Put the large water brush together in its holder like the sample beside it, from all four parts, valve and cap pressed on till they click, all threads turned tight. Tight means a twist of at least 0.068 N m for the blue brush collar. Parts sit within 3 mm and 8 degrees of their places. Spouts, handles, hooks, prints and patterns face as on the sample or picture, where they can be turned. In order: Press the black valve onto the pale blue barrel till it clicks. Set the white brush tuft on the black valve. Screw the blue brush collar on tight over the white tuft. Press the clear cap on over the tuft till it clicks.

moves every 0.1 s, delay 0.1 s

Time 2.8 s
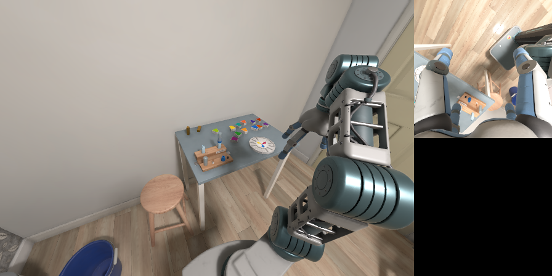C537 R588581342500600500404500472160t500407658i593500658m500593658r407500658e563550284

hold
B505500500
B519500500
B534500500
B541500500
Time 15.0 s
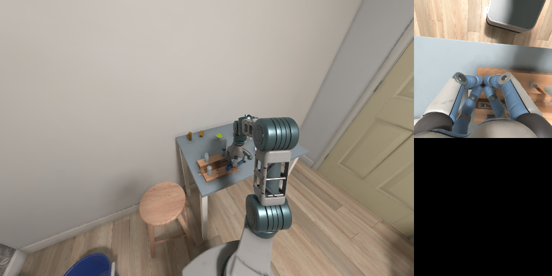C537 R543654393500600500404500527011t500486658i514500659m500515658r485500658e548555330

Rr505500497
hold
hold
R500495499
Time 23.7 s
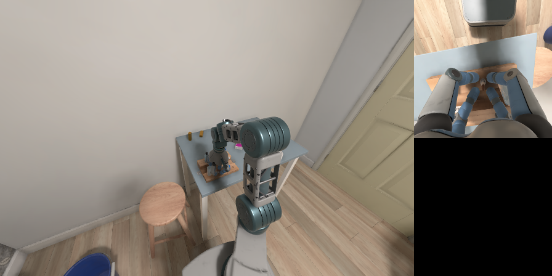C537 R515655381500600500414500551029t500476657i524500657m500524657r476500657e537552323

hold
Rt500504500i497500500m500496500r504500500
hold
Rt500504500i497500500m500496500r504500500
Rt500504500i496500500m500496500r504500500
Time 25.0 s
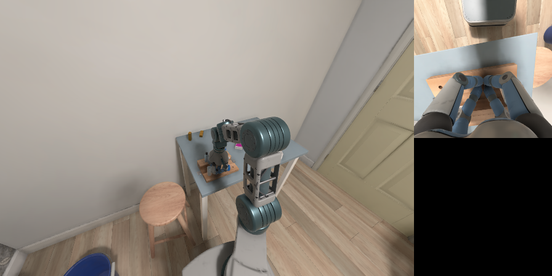C537 R515655381500600500414500551005t500488658i514500657m500513658r488500658e537552323

Rt500499500i496500501m500501500r503500500
Ri495500500m500500499r500500499
Rt500504498i498500498m500495497r505500497
Rt500507498i495500496m500492497r508500496
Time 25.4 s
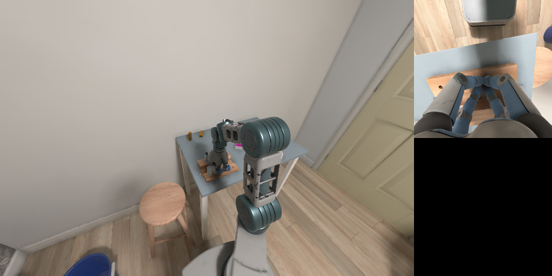C537 R515654381500600500414500551006t500488658i512500658m500513658r488500658e537552323

Rt500506498i496500497r507500497
hold
hold
R500496500
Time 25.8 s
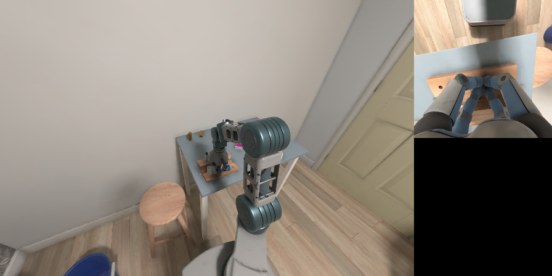C537 R515655381500600500414500551003t500490658i512500657m500512658r489500658e537552323

R500491500
R500485500
R498479503
R492471509
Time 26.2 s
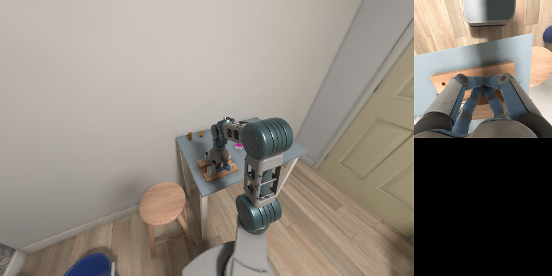C537 R515648381500600500414500551003t500490658i512500657m500512658r489500658e538551320

R486465516
R480464523
R476466528t500505498m501492496r507500497
R475470528i495500497r508500496
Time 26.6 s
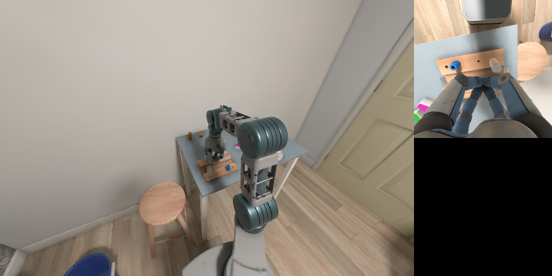C537 R507633390500600500414500552003t500490658i512500657m500512658r489500658e533552325

R478473525m501491495
R484480519t500505497m501491495
R490488512i495501498m501491496
hold
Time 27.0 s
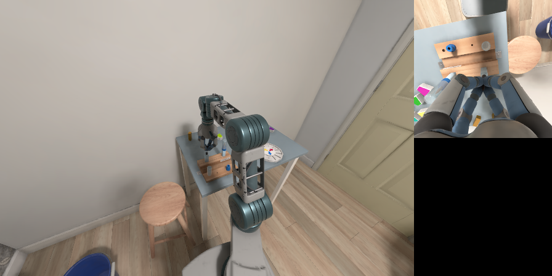C537 R500624398500600500414500551003t500490658i512500657m500511658r490500658e527554332

R499499501
Rm501491496
Rm501491496
Rm501491496
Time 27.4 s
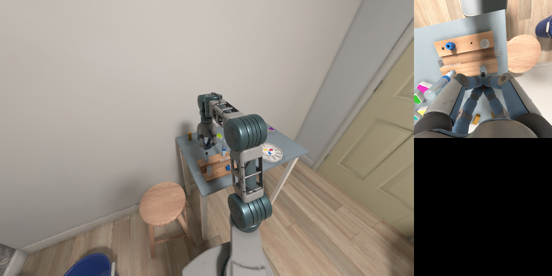C537 R500624399500600500414500551003t500490658i512500657m500511658r490500658e527554332

Rm501491495
Rm501491495r507501497
Rm501491495
Rm502491496
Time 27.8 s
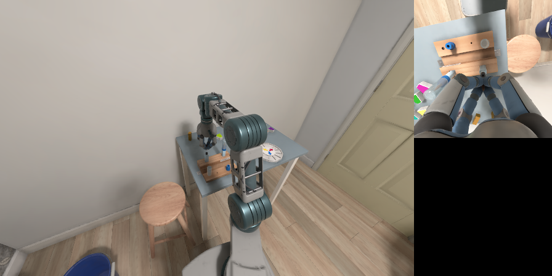C537 R500624399500600500414500551003t500490658i512500657m500511658r489500658e527554332

Rm502491495
Rm502491495
Rm502491495
R501504501m502491495
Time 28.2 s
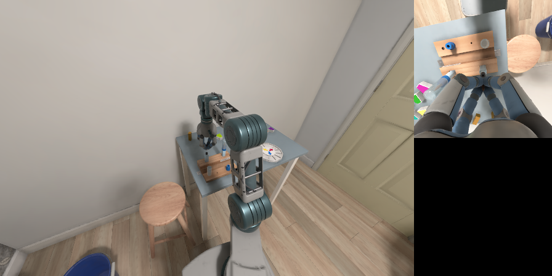C537 R500624399500600500414500551003t500490658i512500657m500511658r490500658e527554332

R501508501m502491495
R501512501m502491495
R500514500m502491495
R500512500m502491495
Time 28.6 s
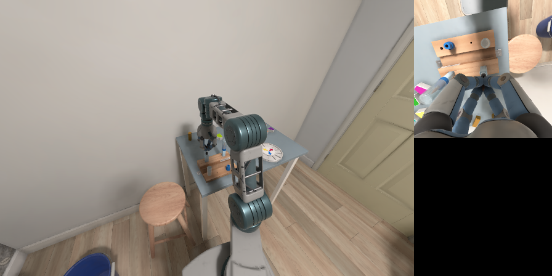C537 R500629399500600500414500551003t500490658i512500657m500511658r490500658e527555333

R500508500m502491495
Rm502491496
R500501500m501491496
Rm501491496
